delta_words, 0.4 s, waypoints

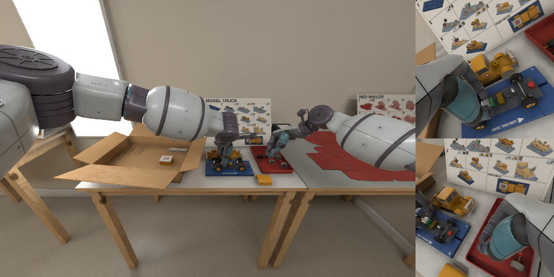R 296 389 578, -51 79 -33, -22 26 94, 0, tips 21 48 152, 25 65 155, 9 55 86. L 76 421 564, 1 100 -1, 9 -2 -100, 6, tips 21 -40 154, 23 -78 155, 9 -55 79. Base. Head 0 28. Camera 471, 0 47 88, 100 0 0

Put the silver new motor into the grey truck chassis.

R left 37 near 3 tipaway 9 ccw 8 tipright 8t500502499i500497499m500500500 L up 3 tipaway 0 open 6t500506500i499494500m500500500 B500500500
